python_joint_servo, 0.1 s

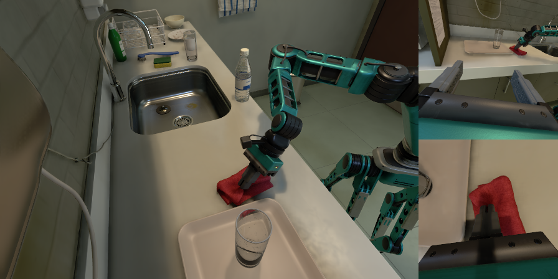R joints 77 106 -85 118 -122 64 66, 360 -567 37, 41 -40 -82, -70 -71 0, 3. L joints 24 46 -11 120 109 -53 138, 431 115 179, 30 -95 -11, -95 -30 -5, 94. Torso joints 226. Camera 748 -523 592, -68 -25 -69, -30 95 -5
right.servo_j([1.345, 1.856, -1.490, 2.054, -2.129, 1.115, 1.147])
right.gripper.move(0.003)
left.servo_j([0.416, 0.809, -0.196, 2.102, 1.906, -0.928, 2.413])
left.gripper.move(0.094)
torso.move(0.226)

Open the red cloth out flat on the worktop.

right.servo_j([1.338, 1.853, -1.479, 2.157, -2.170, 1.265, 1.373])
right.gripper.move(0.005)
